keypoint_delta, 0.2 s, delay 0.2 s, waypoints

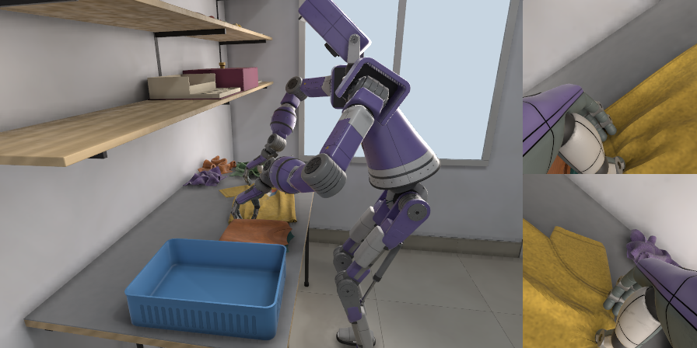R -52 553 1522, -3 100 0, -100 -3 6, 28, tips 15 27 124, 21 70 125, 4 70 126, -12 70 122. L -72 554 1137, -2 100 1, 100 2 -5, 30, tips 15 -25 124, 21 -71 125, 4 -70 125, -13 -70 121. Base. Camera 569, -1 32 95, 100 3 0

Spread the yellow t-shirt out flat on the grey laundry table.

R501502500480499501522500499t502518495i500489497m500494498r500494500 L500501500479499501522501499t502479494i500513497m500506498r500505500 B501500500
